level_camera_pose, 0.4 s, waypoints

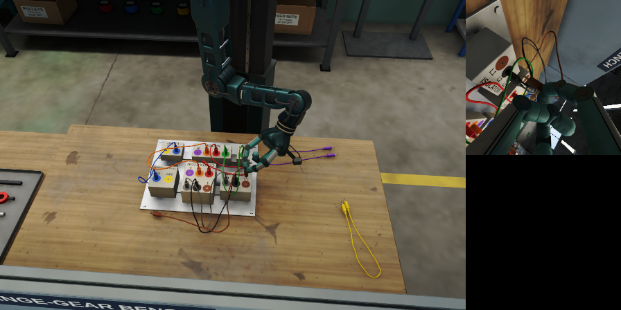R 47 878 670, -70 36 -62, -29 -93 -21, 14, tips 0 29 105, 7 4 149, -7 4 149. Base. Camera 1866, 0 77 63, 100 0 0
R512720417430536438471407479014t500500500i500500500m500500500 B500500500

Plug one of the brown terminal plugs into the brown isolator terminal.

R512726418430537439471407478000i495497497m507497496
